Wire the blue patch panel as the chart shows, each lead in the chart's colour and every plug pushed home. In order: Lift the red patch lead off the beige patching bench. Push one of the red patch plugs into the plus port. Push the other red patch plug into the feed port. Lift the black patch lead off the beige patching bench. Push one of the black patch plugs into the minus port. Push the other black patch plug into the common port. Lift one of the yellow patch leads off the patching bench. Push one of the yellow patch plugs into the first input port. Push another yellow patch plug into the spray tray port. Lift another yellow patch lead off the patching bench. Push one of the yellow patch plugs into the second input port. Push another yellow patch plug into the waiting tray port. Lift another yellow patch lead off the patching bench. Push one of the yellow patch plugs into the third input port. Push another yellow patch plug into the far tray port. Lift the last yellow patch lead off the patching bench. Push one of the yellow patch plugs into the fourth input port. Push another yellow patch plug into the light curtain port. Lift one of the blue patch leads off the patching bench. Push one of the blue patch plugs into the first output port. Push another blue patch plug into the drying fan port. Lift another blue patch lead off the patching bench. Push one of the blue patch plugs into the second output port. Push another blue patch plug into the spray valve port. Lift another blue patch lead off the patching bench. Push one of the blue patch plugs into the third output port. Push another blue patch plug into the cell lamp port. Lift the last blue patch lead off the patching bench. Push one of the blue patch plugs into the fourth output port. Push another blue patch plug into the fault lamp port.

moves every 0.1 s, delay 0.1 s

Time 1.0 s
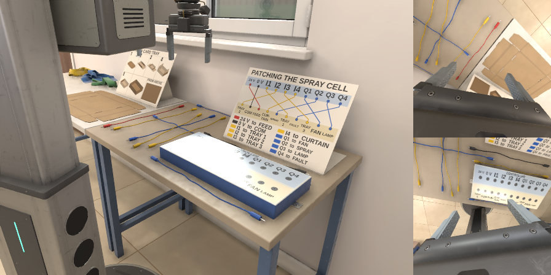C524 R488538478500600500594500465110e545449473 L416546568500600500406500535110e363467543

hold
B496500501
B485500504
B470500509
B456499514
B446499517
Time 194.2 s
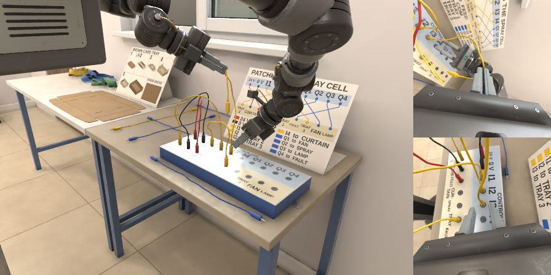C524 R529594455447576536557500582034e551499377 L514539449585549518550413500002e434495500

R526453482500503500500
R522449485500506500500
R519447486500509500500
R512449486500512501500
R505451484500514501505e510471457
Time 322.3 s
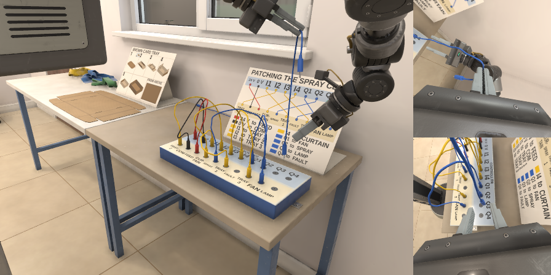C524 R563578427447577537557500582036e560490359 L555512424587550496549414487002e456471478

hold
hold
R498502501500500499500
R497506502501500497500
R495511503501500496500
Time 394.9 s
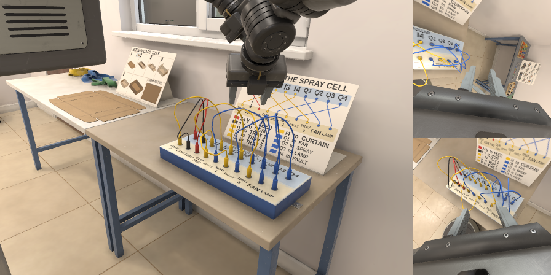C524 R525550410498576565600501502060e560484313 L540527431563574475555436446030e449467487

hold
hold
hold
hold
hold
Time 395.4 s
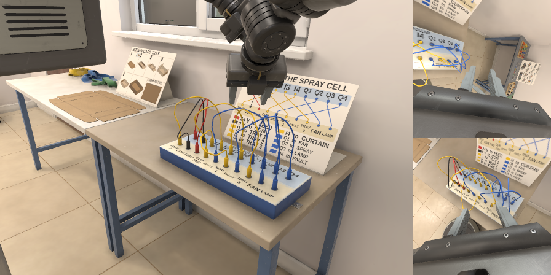C524 R525550410498576565600501502060e560484313 L540527431563574475555436446030e449467487

done
